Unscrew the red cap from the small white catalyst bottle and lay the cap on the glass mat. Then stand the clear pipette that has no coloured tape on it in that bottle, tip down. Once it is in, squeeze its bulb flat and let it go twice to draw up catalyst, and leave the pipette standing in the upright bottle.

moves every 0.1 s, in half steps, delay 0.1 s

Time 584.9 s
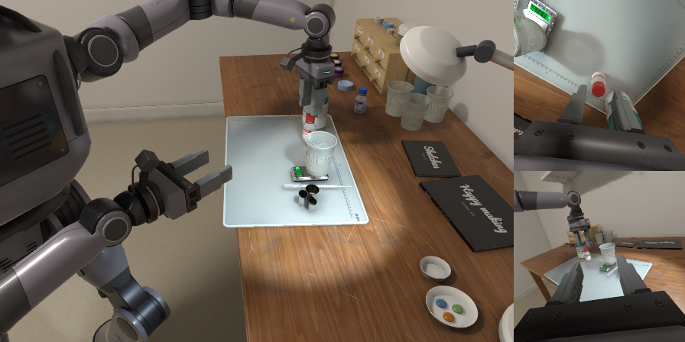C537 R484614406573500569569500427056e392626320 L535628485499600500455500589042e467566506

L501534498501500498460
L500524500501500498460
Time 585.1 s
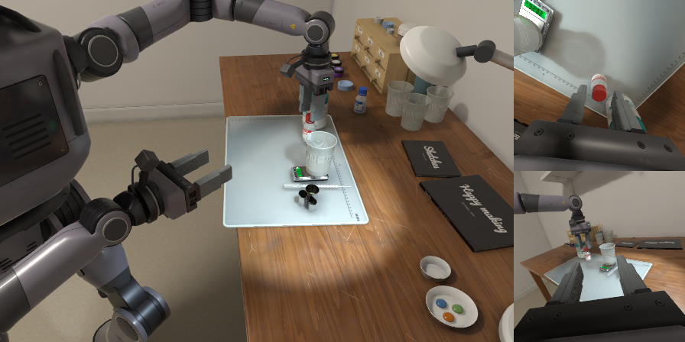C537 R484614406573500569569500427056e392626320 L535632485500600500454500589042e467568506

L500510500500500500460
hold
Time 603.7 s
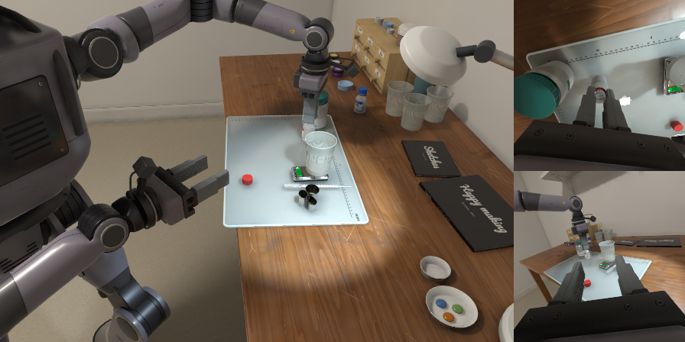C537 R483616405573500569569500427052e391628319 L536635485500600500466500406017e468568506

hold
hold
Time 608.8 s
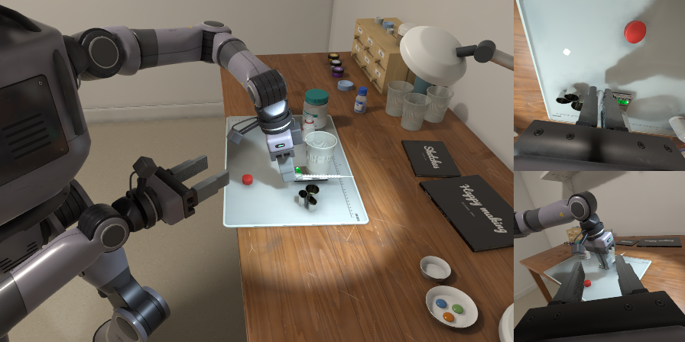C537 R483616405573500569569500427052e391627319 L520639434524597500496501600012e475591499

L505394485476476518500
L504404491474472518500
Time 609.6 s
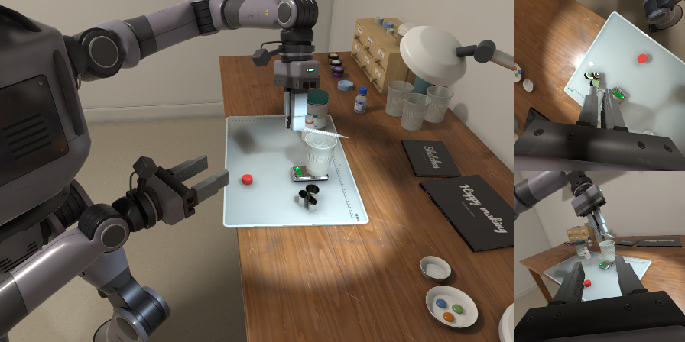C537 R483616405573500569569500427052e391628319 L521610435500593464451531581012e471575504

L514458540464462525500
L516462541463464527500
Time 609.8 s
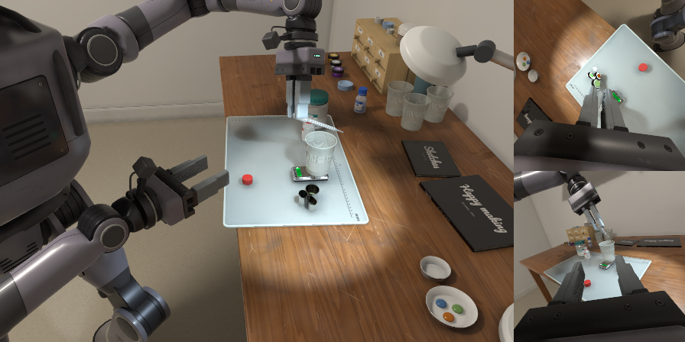C537 R483616405573500569569500427052e391628319 L522605439498588452437536569012e466565506

L518464546463464527500
L520466551463464527500
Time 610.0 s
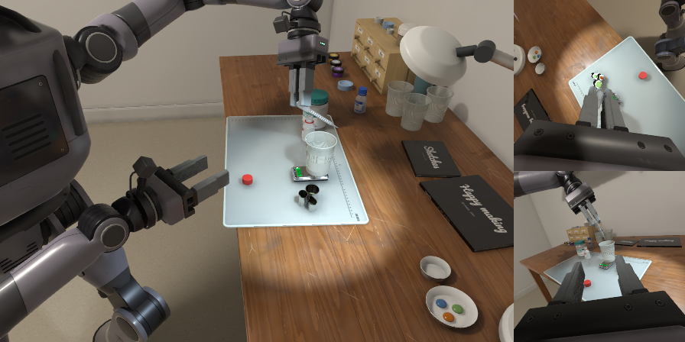C537 R483616405573500569569500427052e391628319 L524601443497580441426538555012e462562508

L520468556464464525500
L520470560466464526500
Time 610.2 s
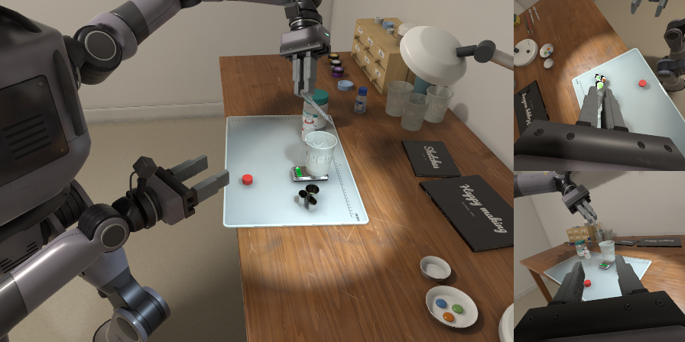C537 R483616405573500569569500427052e391628319 L526597449498571430416537540012e460561510

L522476566465464528500
L521480568465464528500
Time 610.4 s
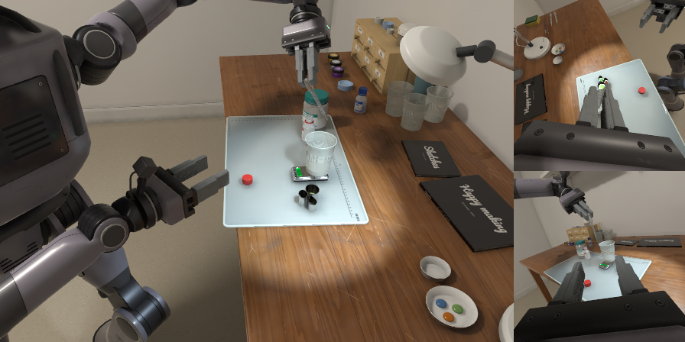C537 R483616405573500569569500427052e391628319 L528594456502562421408533524012e457560511

L521484572466464526500
L520486578466464526500
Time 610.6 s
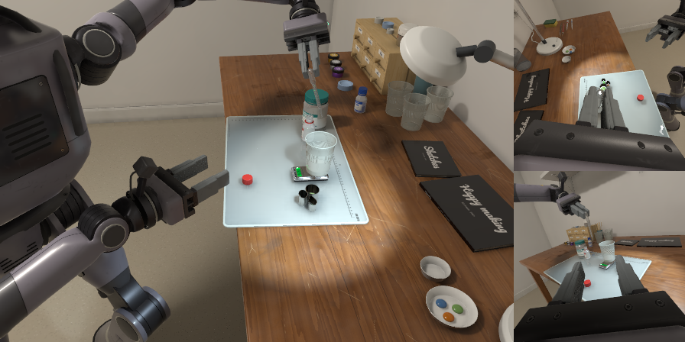C537 R483616405573500569569500427052e391628319 L531592463507551415404525508012e456561512

L521490583466464526500
L519494582466464526500
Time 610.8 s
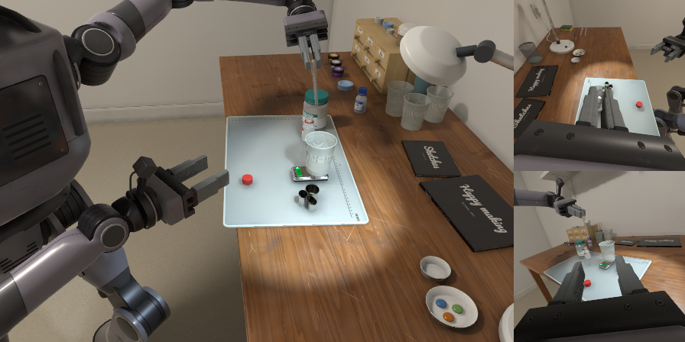C537 R483616405573500569569500427052e391628319 L533591472514541410402516492012e454562513

L514506564473472520500
L509518542483482512500
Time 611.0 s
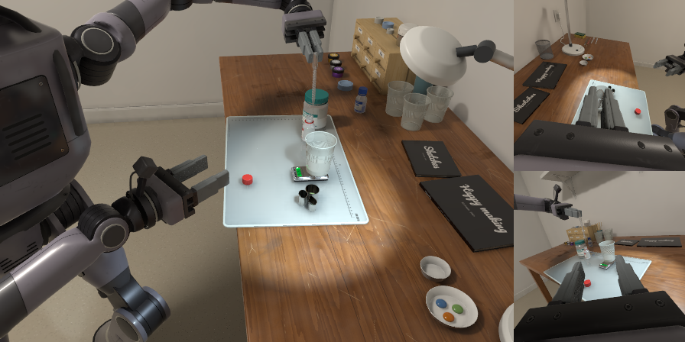C537 R483616405573500569569500427052e391628319 L535590480522532408402505479012e454563514

L505518518492492507500
hold
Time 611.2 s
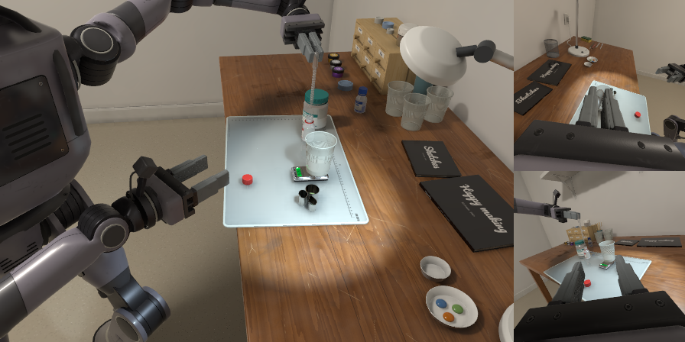C537 R483616405573500569569500427052e391628319 L536593484526528407404501473012e454564514

L500500500500500500500
L500500500
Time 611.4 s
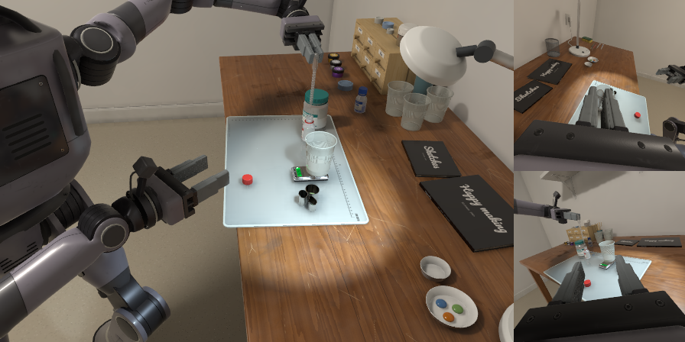C537 R483616405573500569569500427052e391628319 L536593484526527407404500473012e454565514

L500502500
L502514501
L502530501
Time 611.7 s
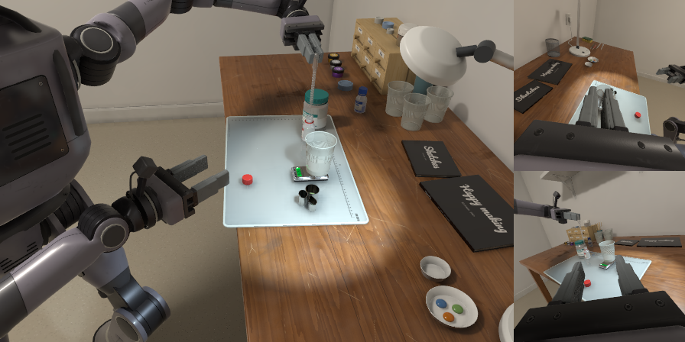C537 R483616405573500569569500427052e391628319 L536593484526527407404500473012e454565514

L501542503498500499500
L499546502495500497500
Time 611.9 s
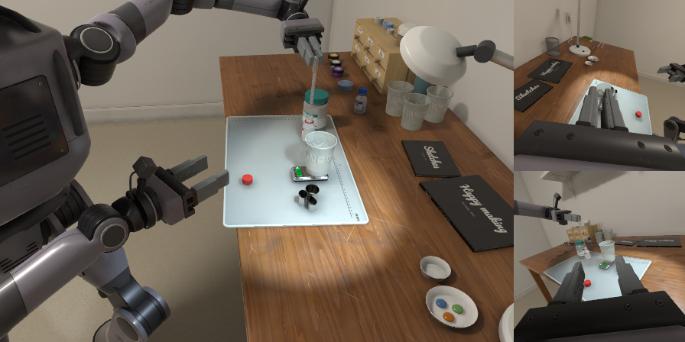C537 R483616405573500569569500427052e391628319 L536596484526527407404500473012e455566514

L497550505492500498500
L497554507488500497500
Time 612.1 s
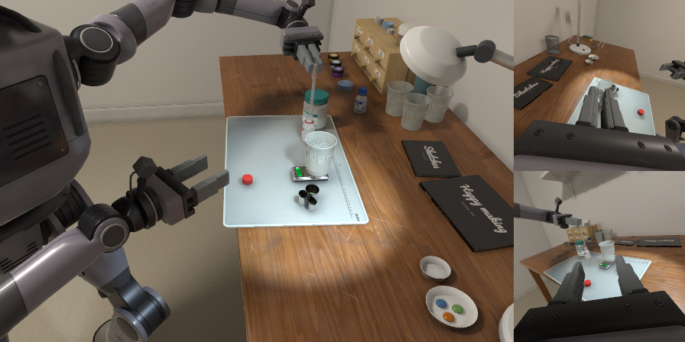C537 R483616405573500569569500427052e391628319 L536601485526525407404500473012e456568514

L498554510488500497500
L497552507488500497500
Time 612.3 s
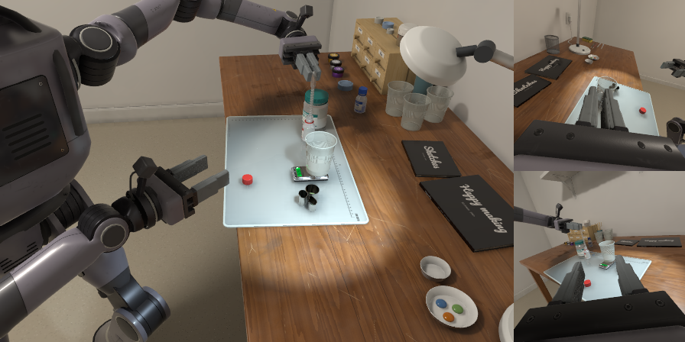C537 R483616405573500569569500427052e391628319 L536606485526521406404500473012e458570513

L498534504492500498500
hold
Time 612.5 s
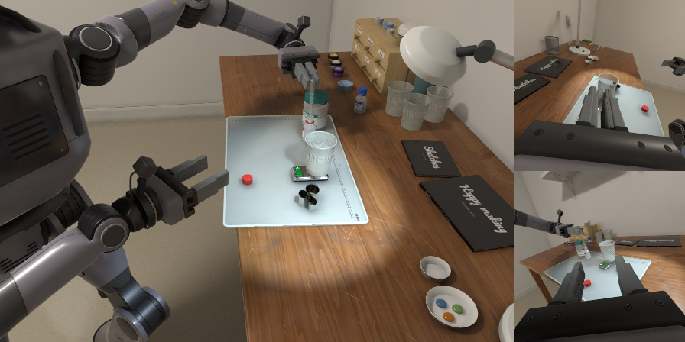C537 R483616405573500569569500427052e391628319 L535612486527517405404500473012e460574512

hold
hold
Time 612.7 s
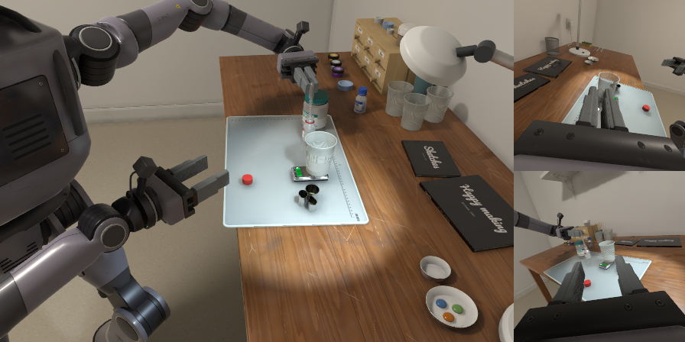C537 R483616405573500569569500427052e391628319 L535613486527515405404500473012e461575511

hold
L500502500500500500494
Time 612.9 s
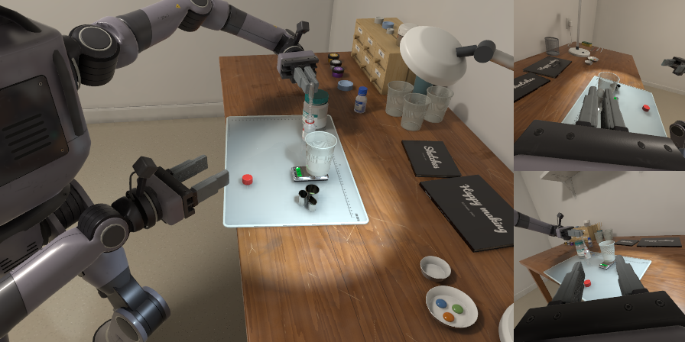C537 R483616405573500569569500427052e391628319 L535613486527515405404500473012e461575511

L500502500500500500494
L500502500500500500494
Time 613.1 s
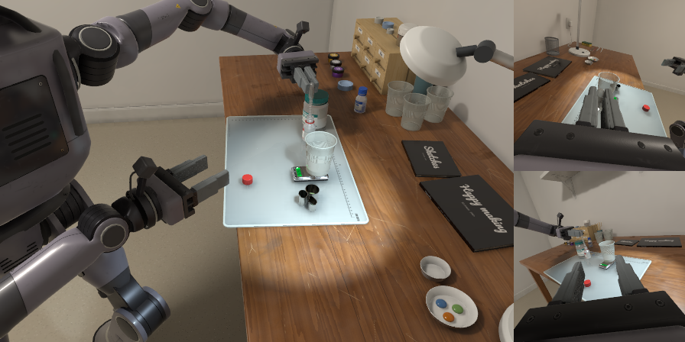C537 R483616405573500569569500427052e391628319 L535613486527515405404500473012e461575511

hold
hold
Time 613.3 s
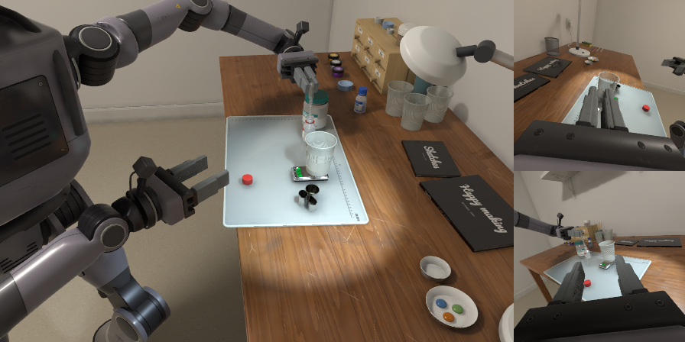C537 R483616405573500569569500427052e391628319 L535613486527515405404500473006e461575511

hold
hold
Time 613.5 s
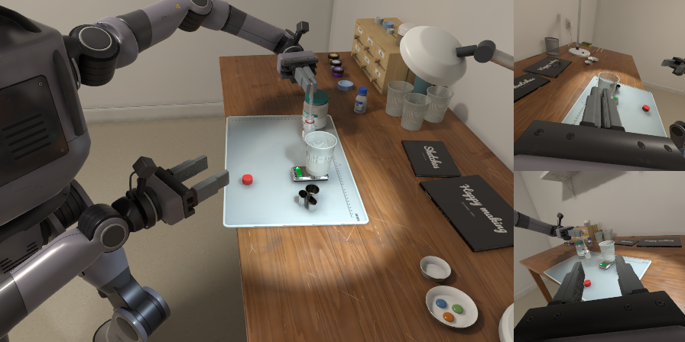C537 R483616405573500569569500427052e391628319 L535613486527515405404500473006e461575511

L502502501502500501490
hold
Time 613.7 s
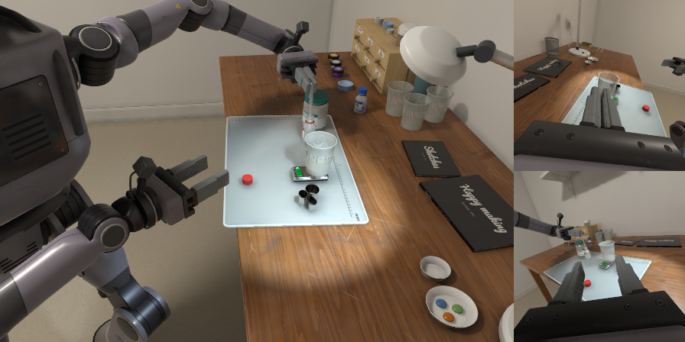C537 R483616405573500569569500427052e391628319 L535613486527515405404500473006e461575511

L500502500
hold
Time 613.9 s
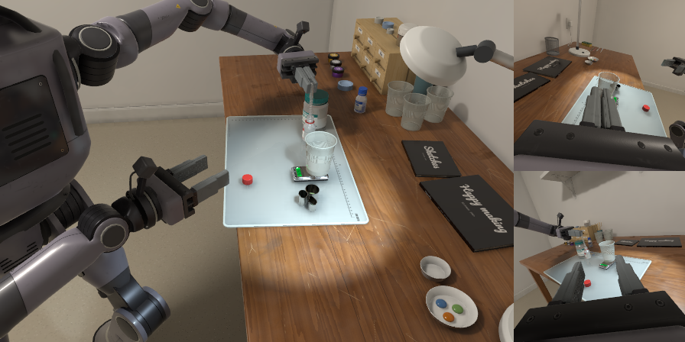C537 R483616405573500569569500427052e391628319 L535613486527515405404500473006e462575511

hold
hold
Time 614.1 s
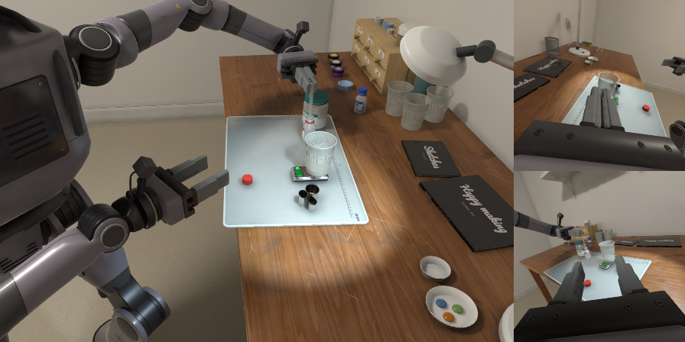C537 R483616405573500569569500427052e391628319 L535613486527515405404500473005e461575511

hold
L500502500500500500513
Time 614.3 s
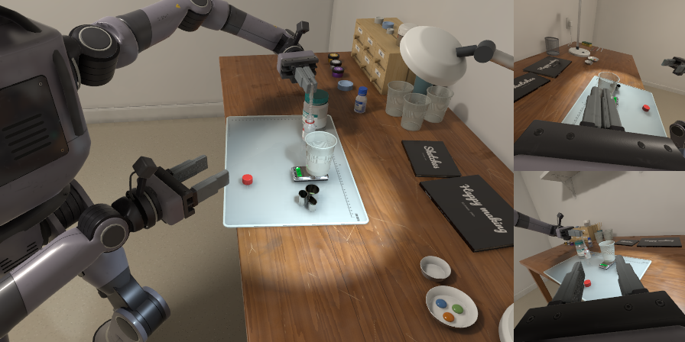C537 R483616405573500569569500427052e391628319 L535613486527515405404500473005e461575511

hold
hold
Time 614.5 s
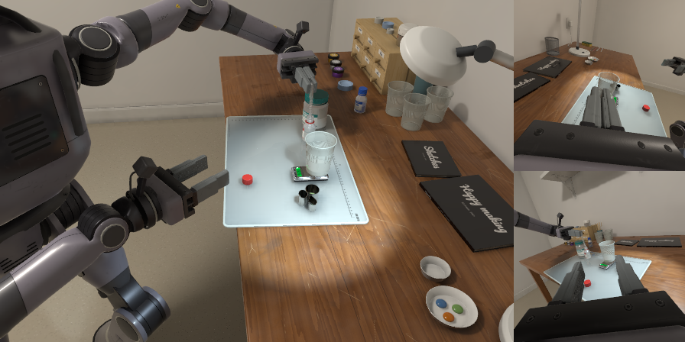C537 R483616405573500569569500427052e391628319 L535613486527515405404500473005e461575511

hold
hold
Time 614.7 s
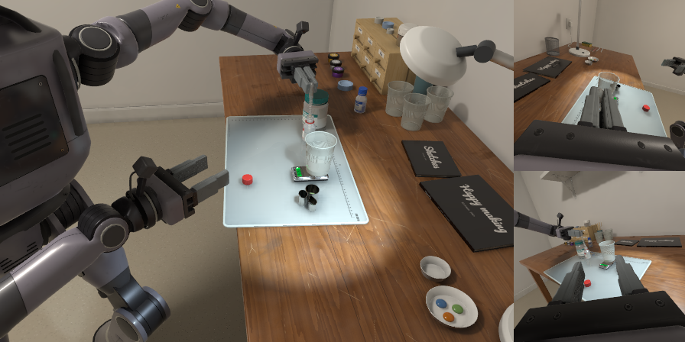C537 R483616405573500569569500427052e391628319 L535613486527515405404500473018e461575511

L500502500
L500506500500500500482
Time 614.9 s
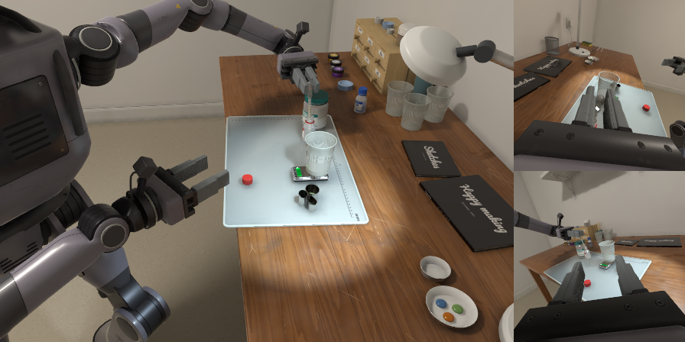C537 R483616405573500569569500427052e391628319 L535613486527515405404500473018e461575511

L500506500
hold
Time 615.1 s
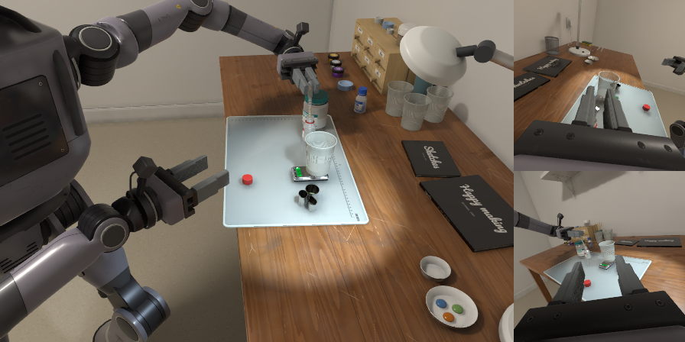C537 R483616405573500569569500427052e391628319 L535614486527515405404500473018e462575511

hold
hold
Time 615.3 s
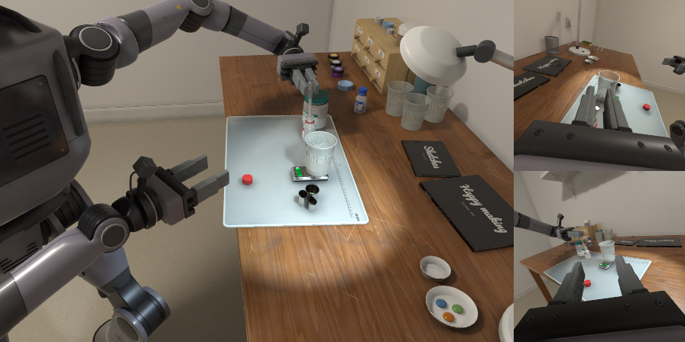C537 R483616405573500569569500427052e391628319 L535614486527515405404500473018e462575511

hold
hold
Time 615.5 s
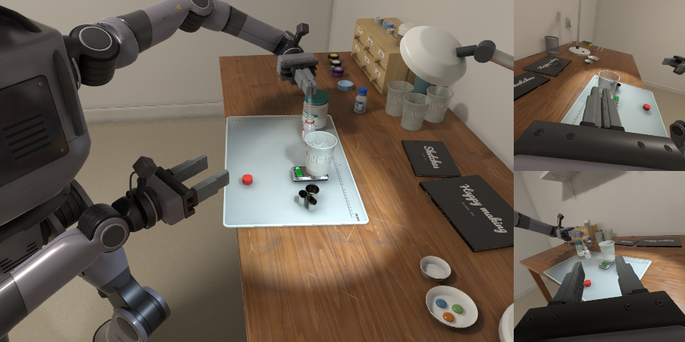C537 R483616405573500569569500427052e391628319 L535614486527515405404500473005e462575511

hold
L500500500500500500521
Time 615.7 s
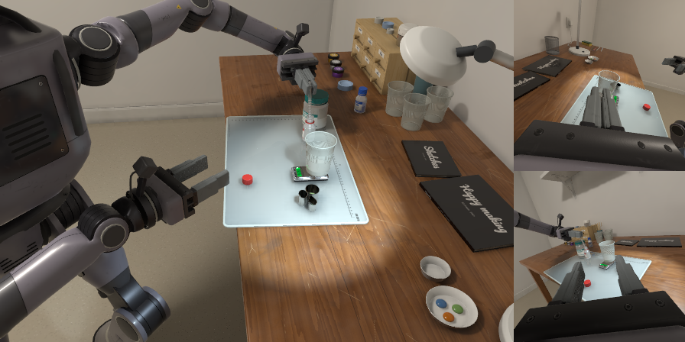C537 R483616405573500569569500427052e391628319 L535614486527515405404500473005e462575511

hold
hold
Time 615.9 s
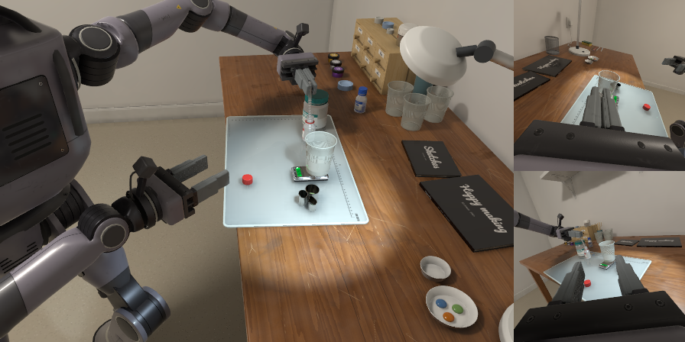C537 R483616405573500569569500427052e391628319 L535614486527515405404500473005e462575511

hold
hold
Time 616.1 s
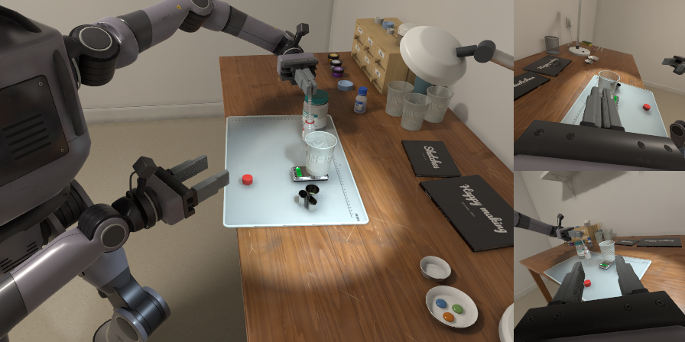C537 R483616405573500569569500427052e391628319 L535614486527515405404500473018e462575511

hold
hold
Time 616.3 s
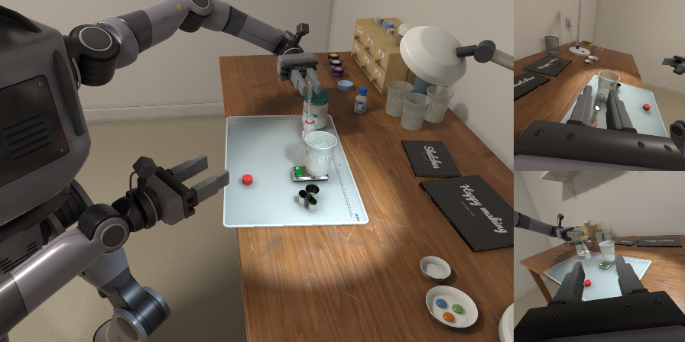C537 R483616405573500569569500427052e391628319 L535614486527515405404500473026e462575511

hold
hold
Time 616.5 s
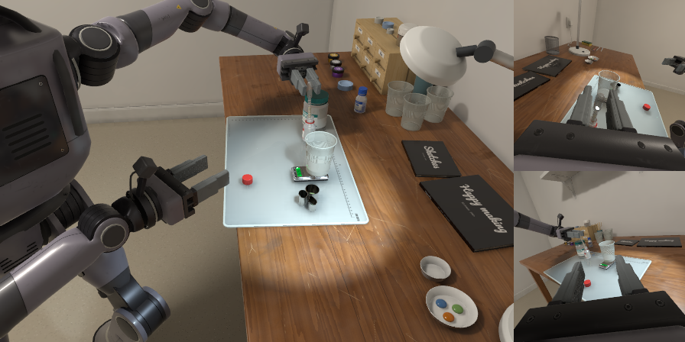C537 R483616405573500569569500427052e391628319 L535614486527515405404500473026e462575511

hold
hold
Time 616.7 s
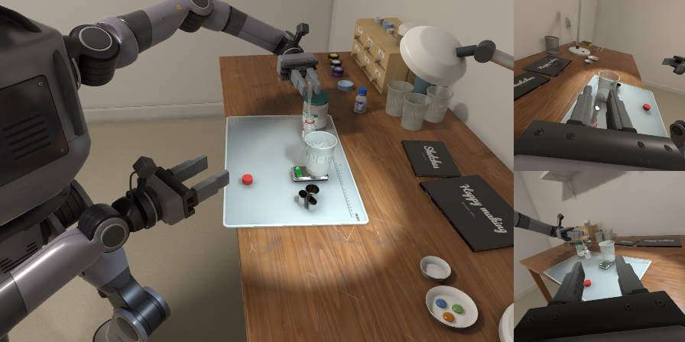C537 R483616405573500569569500427052e391628319 L535614486527515405404500473026e462575511

L498472508512500503500
L497444521523500507500
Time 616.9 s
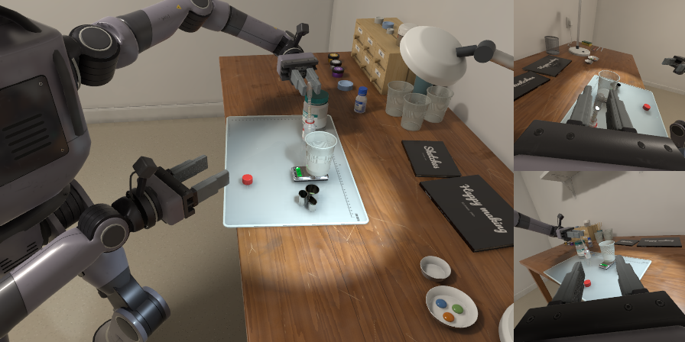C537 R483616405573500569569500427052e391628319 L535614486527515405404500473026e462575511

L492424536531500508500
L488424545533500509500
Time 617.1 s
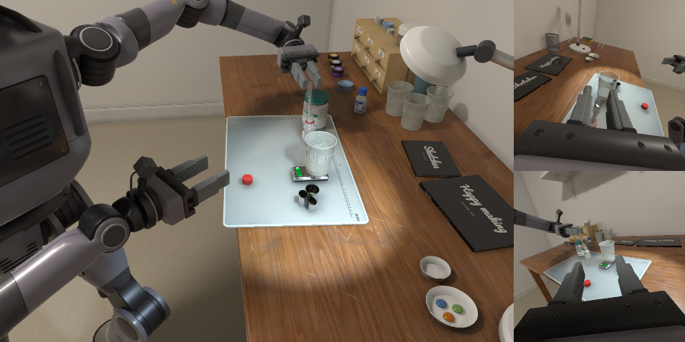C537 R483616405573500569569500427052e391628319 L535609488526523406404500473026e458571513

L487434547529500509500
L490448540522500506500
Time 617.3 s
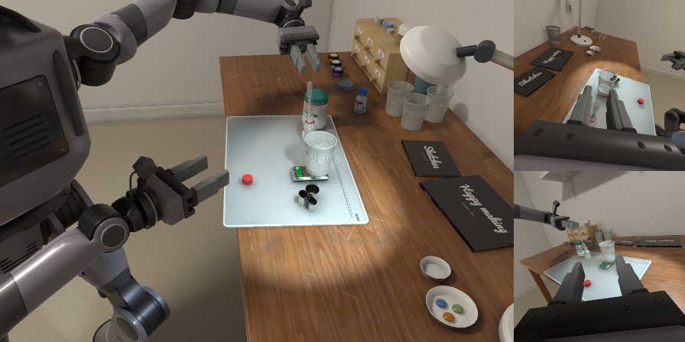C537 R483616405573500569569500427052e391628319 L534601493525535410404500473026e455567513

L496472522512500503500
L498492508
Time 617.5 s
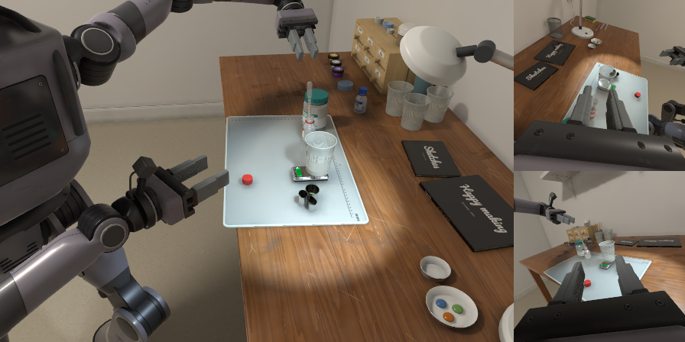C537 R483616405573500569569500427052e391628319 L532595497524543413404500473026e455564513

hold
hold
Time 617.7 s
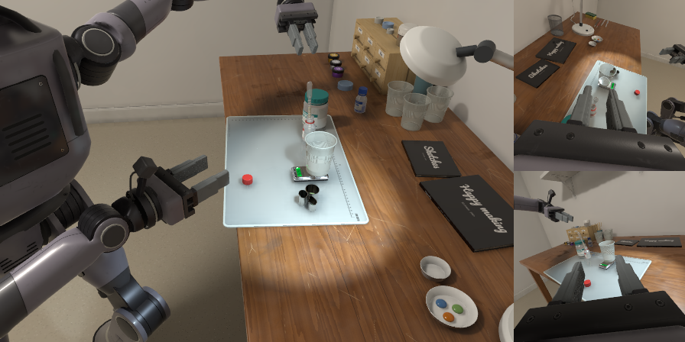C537 R483616405573500569569500427052e391628319 L532594498524545414404500473026e455563513

hold
hold
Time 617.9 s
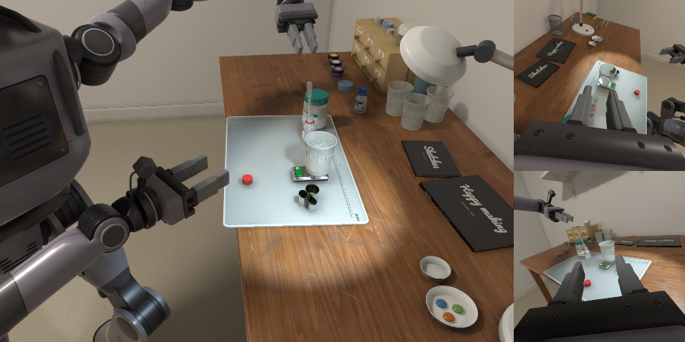C537 R483616405573500569569500427052e391628319 L532594498524545414404500473026e455563513

hold
hold
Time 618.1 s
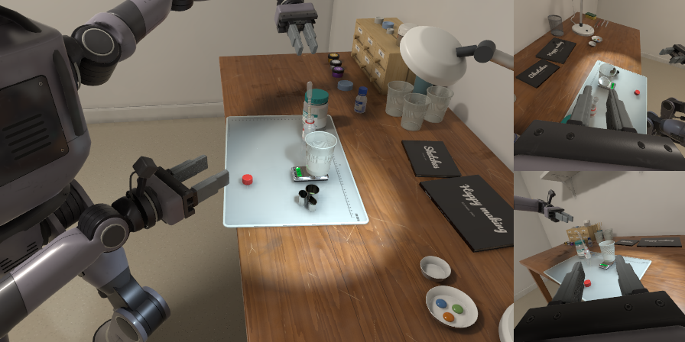C537 R483616405573500569569500427052e391628319 L532594498524545414404500473026e455563513

hold
hold
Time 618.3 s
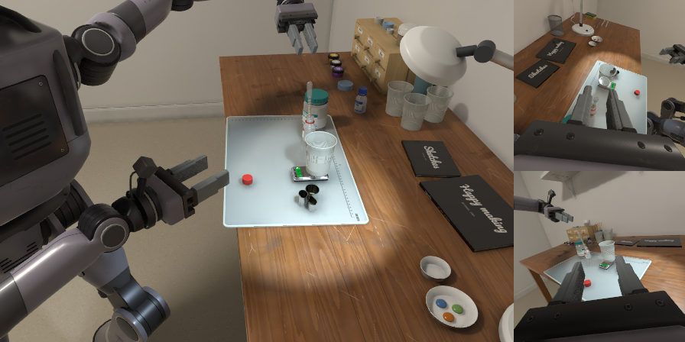C537 R483616405573500569569500427052e391628319 L532594498524545414404500473026e455563513

hold
hold
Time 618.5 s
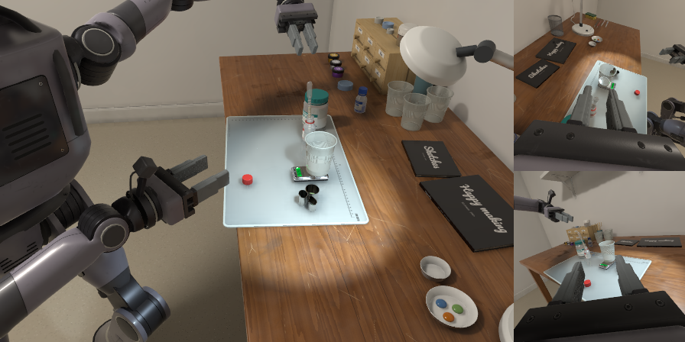C537 R483616405573500569569500427052e391628319 L532594498524545414404500473026e455563513

hold
hold
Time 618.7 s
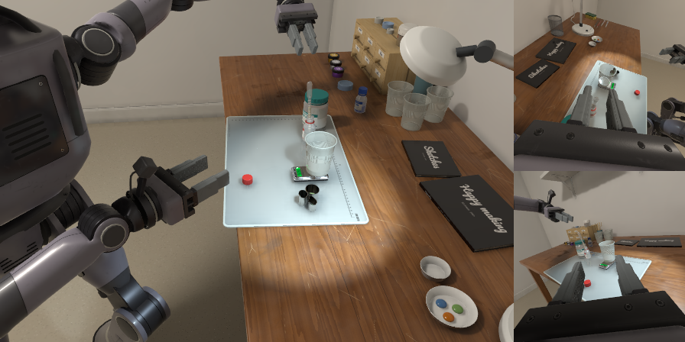C537 R483616405573500569569500427052e391628319 L532594498524545414404500473026e455563513

hold
hold
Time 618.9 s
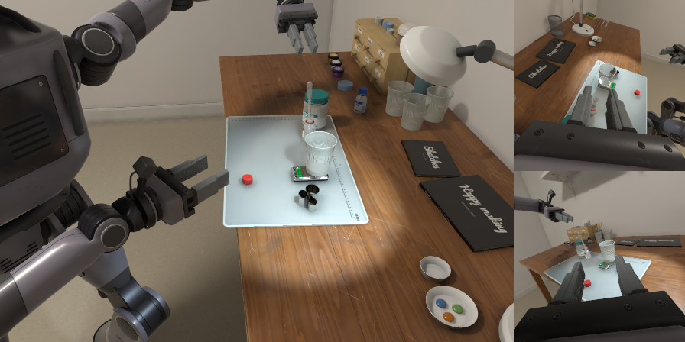C537 R483616405573500569569500427052e391628319 L532594498524545414404500473026e455563513

hold
hold
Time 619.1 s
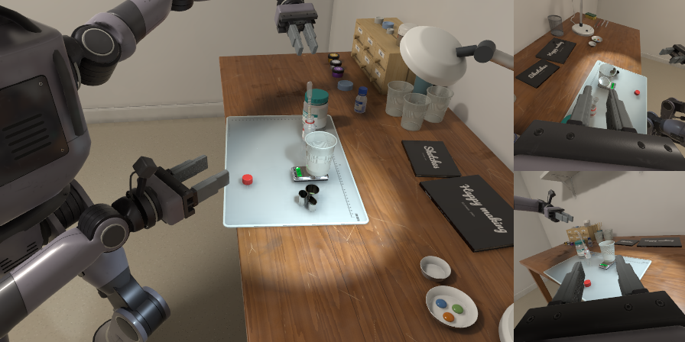C537 R483616405573500569569500427052e391628319 L532594498524545414404500473026e455563513

done
